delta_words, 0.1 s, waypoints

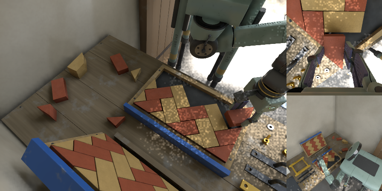R 322 516 254, -1 100 0, -15 0 99, 50. Base. Camera 1454, -1 84 54, 100 1 0

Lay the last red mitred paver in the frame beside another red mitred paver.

R down 10 near 1 tipaway 0 close 9 B501499500
